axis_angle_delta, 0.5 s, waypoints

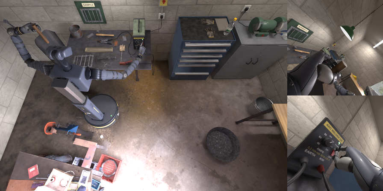R 710 -589 895, 84 -17 -51, 50 -10 86, 0, tips 33 78 94, 28 107 122, 5 40 64, -10 38 59, -22 38 55. L 328 313 1420, -29 -96 0, -96 29 0, 21, tips 15 -28 124, 21 -64 125, 4 -65 125, -13 -64 122, -27 -61 109. Base. Camera -595 -773 2280, 41 6 -91, 12 -99 -1

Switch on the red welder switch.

right position: -5.4 0.5 1.2; rotation: 0.09 0.99 0.11 1.3; thumb: 0.0 0.1 0.1; index: 0.1 0.4 -0.1; middle: 0.0 0.0 0.0; ring: 0.0 0.0 0.0; little: 0.0 0.0 0.0
left position: 0.3 0.0 0.0; rotation: -0.04 1.00 0.02 0.2; gripper: 0.7; thumb: 0.4 -3.7 -1.6; index: -0.1 2.2 -0.9; middle: 0.1 1.0 -0.4; ring: 0.0 0.6 -0.2; little: 0.0 -0.1 0.0
base: 0.0 0.0 0.1
